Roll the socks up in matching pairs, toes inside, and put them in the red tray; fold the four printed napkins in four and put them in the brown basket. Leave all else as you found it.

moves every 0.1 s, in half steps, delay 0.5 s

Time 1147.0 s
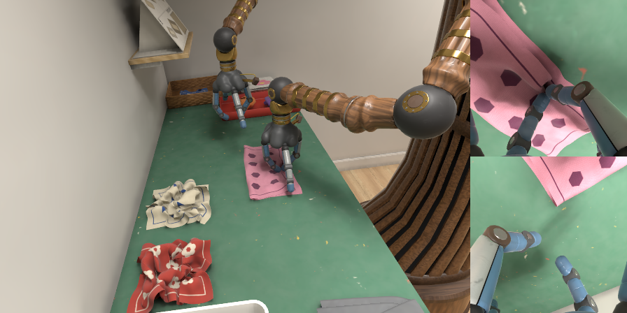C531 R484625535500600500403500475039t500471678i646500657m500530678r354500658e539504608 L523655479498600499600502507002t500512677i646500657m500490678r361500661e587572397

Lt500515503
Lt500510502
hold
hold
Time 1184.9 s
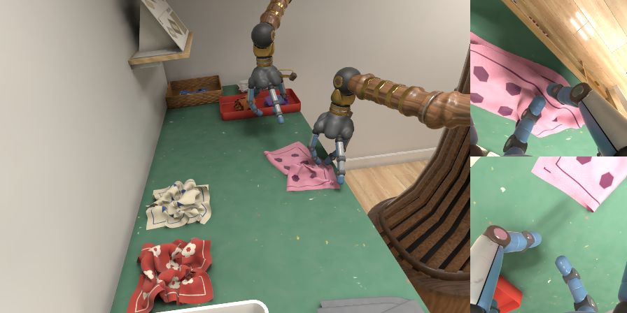C531 R517625537500600500403500475039t500471678i646500657m500530678r354500658e572504610 L561652480480598499598520508010t500509679i640500661m500480679r360500660e629574392

L502508500499500492500
Lt500501500
hold
L508504499
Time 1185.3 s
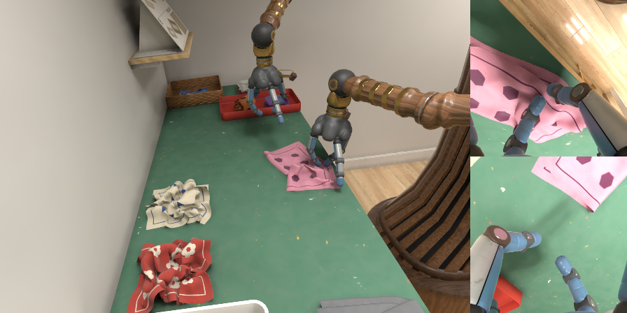C531 R517625537500600500403500475039t500471678i646500657m500530678r354500658e572504610 L560654480487599499599513508010t500509679i640500661m500480679r360500660e628574394

L516502499
L520502501
L520502501
L520500503e502500496
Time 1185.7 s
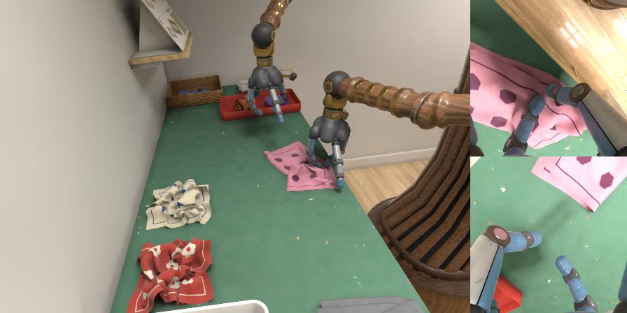C531 R517625537500600500403500475039t500471678i646500657m500530678r354500658e572504610 L561655480491600499599509508009t500508678i640500661m500480679r360500660e627574395

L520500503e502500496
L520502503e506502498
L520502501e506502500
L520500501
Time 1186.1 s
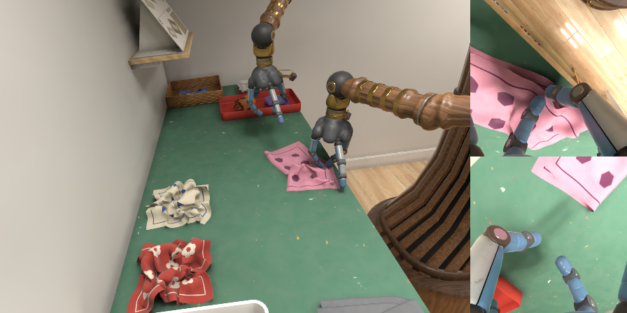C531 R517625537500600500403500475039t500471678i646500657m500530678r354500658e572504610 L564655480490600499599510508007t500506677i640500661m500480679r360500660e629575394

L520500503
L520502503500500498500
L520502501500500496500
L520500501502500494500
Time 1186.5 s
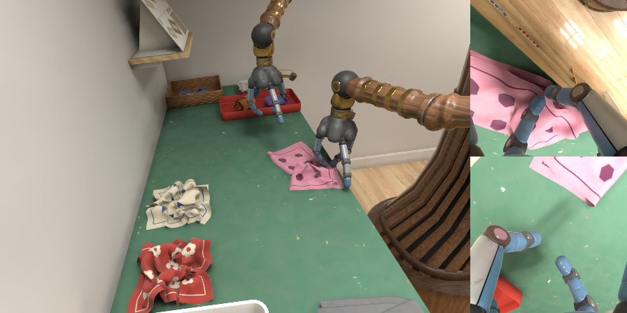C531 R517625537500600500403500475039t500471678i646500657m500530678r354500658e572504610 L567655480490600499599510508006t500506677i640500661m500480679r360500660e630575393

L518500501502500494500
L518502501500500494500m500503499
L518502501m499505498
Lm499508497
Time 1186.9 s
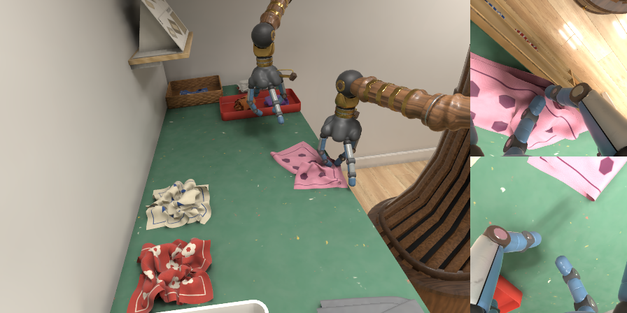C531 R517625537500600500403500475039t500471678i646500657m500530678r354500658e572504610 L571655481492600499599508508008t500507677i640500661m500480679r360500660e632576393

Lm499511496
L504502500m499511495
Lm499508496
L502500500500500498500m500499500
